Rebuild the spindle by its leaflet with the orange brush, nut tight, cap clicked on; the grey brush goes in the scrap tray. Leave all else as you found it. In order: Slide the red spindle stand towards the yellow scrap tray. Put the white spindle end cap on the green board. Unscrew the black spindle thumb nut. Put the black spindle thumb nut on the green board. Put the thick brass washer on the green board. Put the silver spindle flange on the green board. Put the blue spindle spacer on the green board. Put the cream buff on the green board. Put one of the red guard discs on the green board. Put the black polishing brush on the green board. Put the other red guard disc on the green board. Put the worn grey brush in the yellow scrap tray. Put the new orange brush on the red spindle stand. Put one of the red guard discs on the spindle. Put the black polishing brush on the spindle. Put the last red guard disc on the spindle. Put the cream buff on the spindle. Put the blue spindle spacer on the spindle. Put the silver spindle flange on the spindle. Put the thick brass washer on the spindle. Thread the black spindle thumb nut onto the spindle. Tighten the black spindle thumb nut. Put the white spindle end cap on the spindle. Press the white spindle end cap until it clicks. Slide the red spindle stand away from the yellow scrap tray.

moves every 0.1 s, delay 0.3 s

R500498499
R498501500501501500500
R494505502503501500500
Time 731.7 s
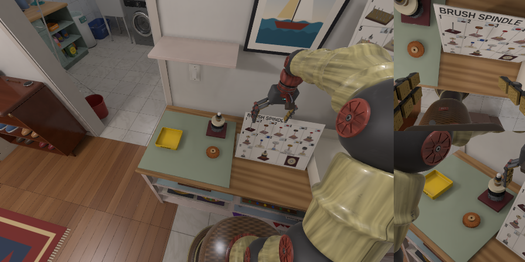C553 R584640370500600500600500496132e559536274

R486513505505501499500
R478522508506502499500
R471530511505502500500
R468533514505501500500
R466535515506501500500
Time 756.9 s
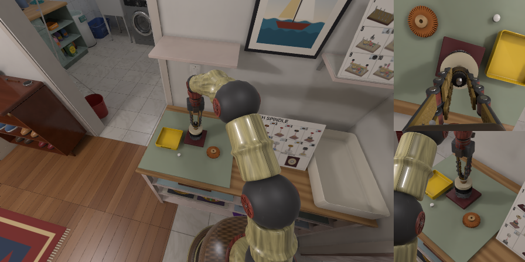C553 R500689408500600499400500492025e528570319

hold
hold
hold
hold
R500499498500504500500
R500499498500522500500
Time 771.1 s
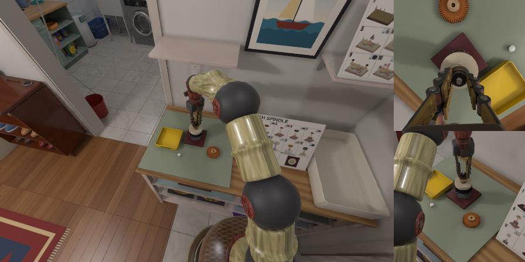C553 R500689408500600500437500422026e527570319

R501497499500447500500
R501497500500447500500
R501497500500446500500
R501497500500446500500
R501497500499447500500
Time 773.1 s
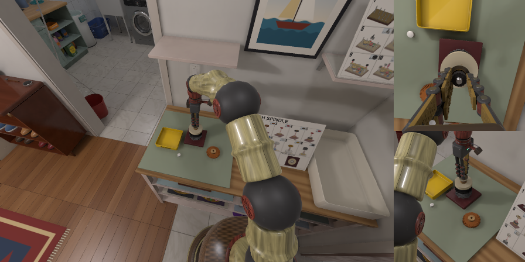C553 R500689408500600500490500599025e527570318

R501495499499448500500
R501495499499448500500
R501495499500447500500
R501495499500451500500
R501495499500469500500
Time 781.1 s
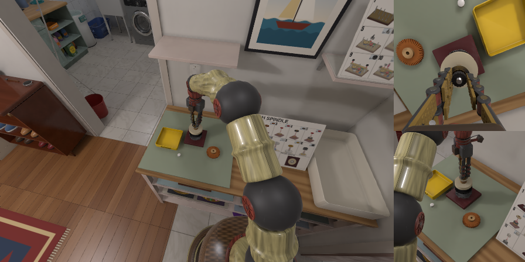C553 R500688408500600500407500537025e528569318

hold
hold
R501489499500508500500
R501479498500516500500
R502474492501520500500
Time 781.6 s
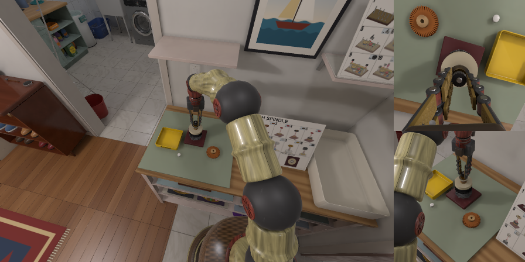C553 R500687408500600500400500491025e528570319

R503478483501520500500
R503487469500519500500
R503497458499519500500
R503508454499519500500
R503518456499519500500
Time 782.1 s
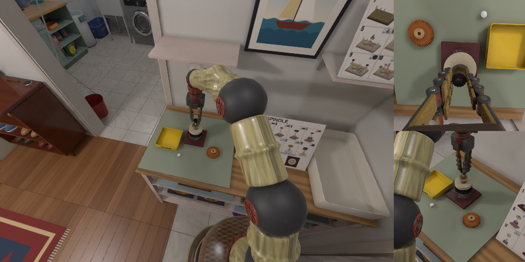C553 R501679403499600501402499521025e529561311

R504530464499519500500
R503538472500519500500
R502543478500519500500
R502545481500519500500
R502546485500519500500
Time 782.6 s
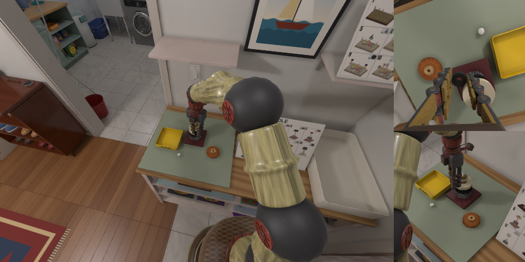C553 R502689383500600500416500554025e529557304

R502546489500519500500
R501544494500519500500
R501540497501519500500
R501529499501519500500
R501518498501518501500
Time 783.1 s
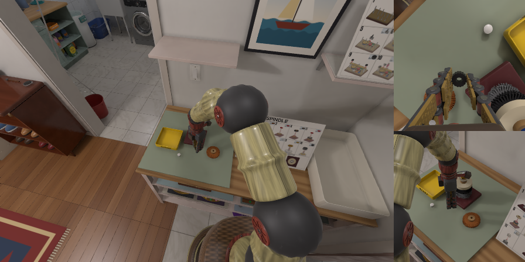C553 R502714375500600499441501581025e526568311

R501506498501512501500
R502500499500504500500
R501499499
Re498500507
hold
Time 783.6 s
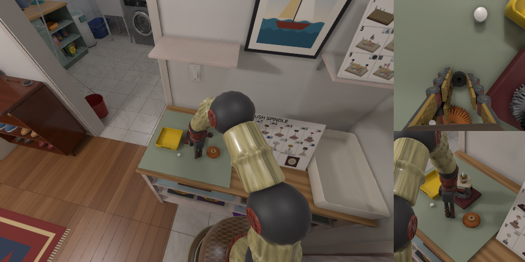C553 R502726375500600500466500594025e524574315

hold
R501499499500500500511
hold
hold
hold
hold
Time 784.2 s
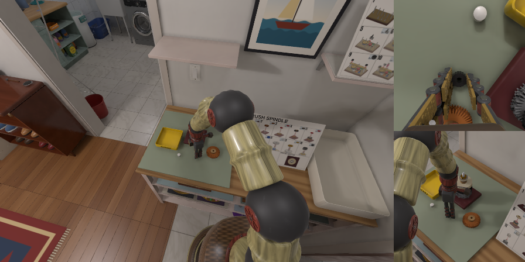C553 R502726375500600500466500594025e524574316

hold
R501497499
R501496499
R501494499500501500500
R501490499500508500500
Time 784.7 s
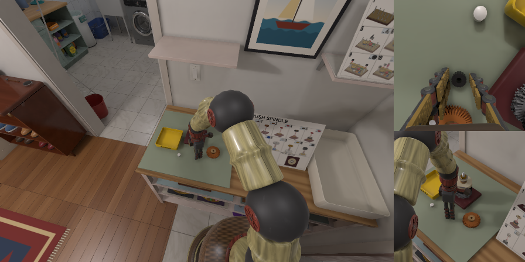C553 R502726375500600500466500594037e524574315

R501485500501515500500
R501480500501518500500
R501475499500519500500
R501471499500519500500
R500468501500518500500
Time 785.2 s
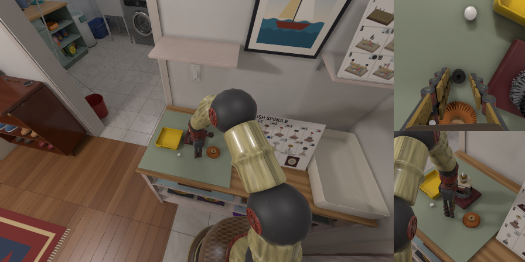C553 R502721375500600500483500599037e525570313

R500468503500518500500
R500468505500519500500
R501469507499519500500
R501470510499519500500
R500470513500518500500
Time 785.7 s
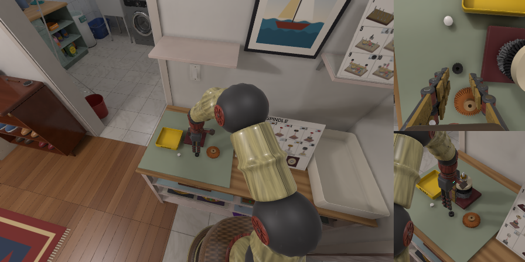C553 R502705377500600501519499598037e527561306

R499471513500518500500
R499472514500519500500
R500473516500519500500
R500475520500518500500
R499479523500518500500
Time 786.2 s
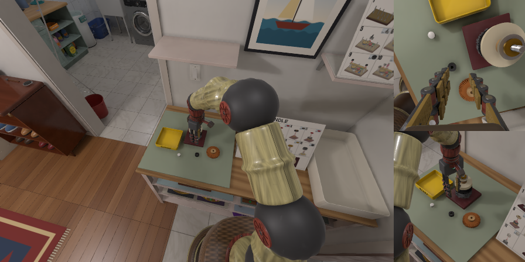C553 R502690384500600500551500586037e529557304

R499485526500519500500
R499490527501519500500
R499496527501519500500
R499499525501518500500
R500500521500518500500
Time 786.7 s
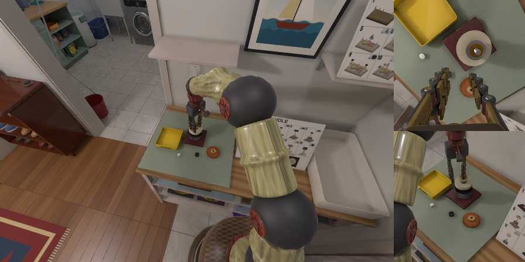C553 R501681397500600500578500563037e529560309

R500499517501517500500
R500500510501511500500
R500499506
hold
hold
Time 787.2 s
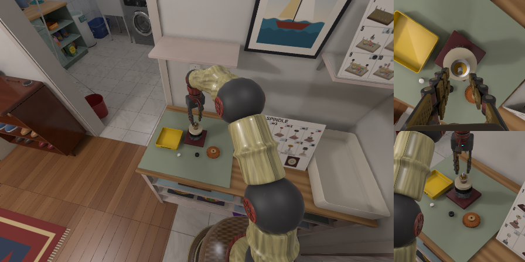C553 R500681407500600500593500537037e528566316

hold
R502508500
R502517501
R502523500
R501520499
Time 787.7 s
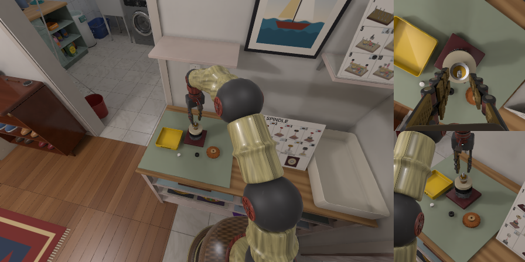C553 R500683409500600500593500536037e528567318

R501512498
hold
hold
hold
hold
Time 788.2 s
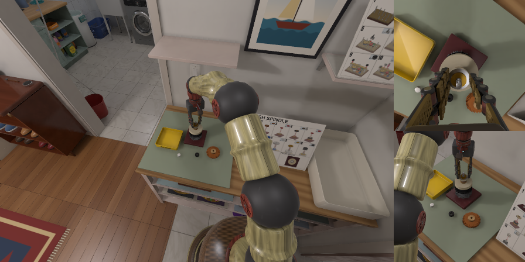C553 R500691409500600500593500536037e527571320

R501500498500500500490
R502500498500500500490
R502500498500500500490
hold
R501500498500500500490
R502500499500500500490
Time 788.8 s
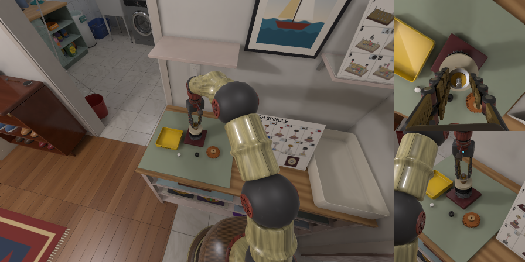C553 R500691409500600500593500536032e527571320

hold
hold
hold
hold
R502499499
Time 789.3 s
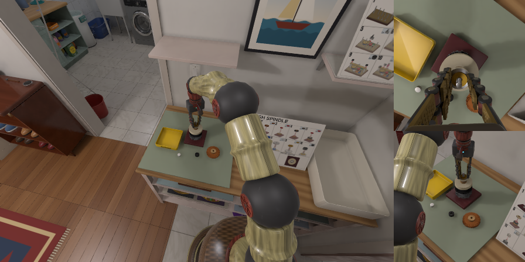C553 R500691409500600500593500536028e527571320

R502496499
R502490499
R502479499
R502470498
R504470492
R506477483
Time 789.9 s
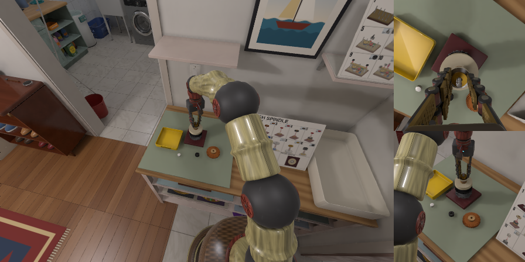C553 R500688408500600500593500536028e528569319

R509486470
R512495459
R514504453
R515510452
R514518455
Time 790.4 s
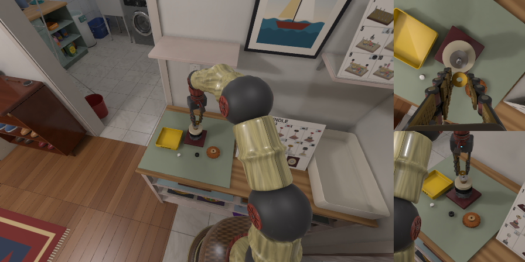C553 R504679397500600501593500536028e530559308

R513525458
R512529460
R512529461
R511532464
R510536467
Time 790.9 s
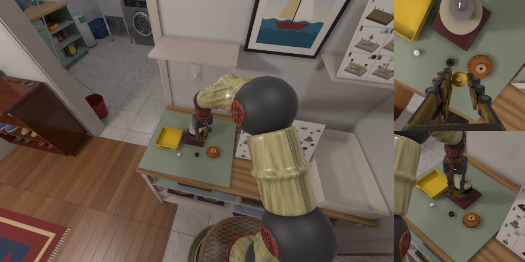C553 R510691374500600501593500536028e533553298

R508541474e496514515
R506544481e494519521
R504544489e493525525
R502541494e493526524
R501529497e495521520
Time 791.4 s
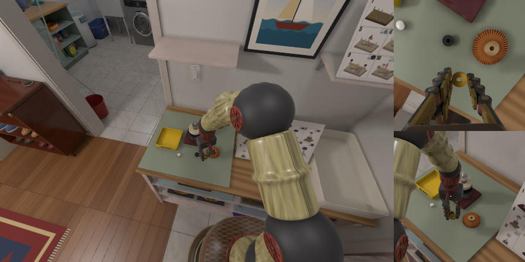C553 R514713360500600500593500536028e532558302

R501518497
R501507498
hold
hold
hold
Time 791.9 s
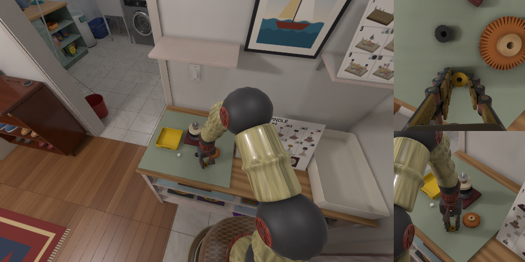C553 R515727358500600500593500536028e530566309

hold
R501498500500500501529
hold
R501498499500500500500
hold
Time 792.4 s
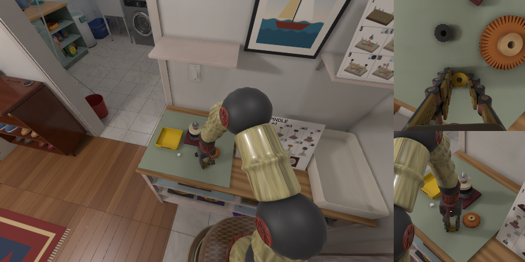C553 R515727358500600500593500536028e530567309

hold
hold
hold
hold
hold
